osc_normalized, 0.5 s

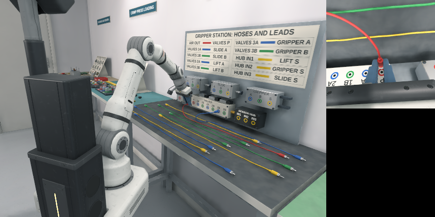R 692 -158 67, 40 -29 -87, 58 81 0, 11. Base. Camera -528 -422 408, 90 32 -30, 34 -94 2

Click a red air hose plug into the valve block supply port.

[0.081, -0.059, 0.011, 0.000, 0.000, 0.000, 1.00, 0.000, 0.000, 0.000]
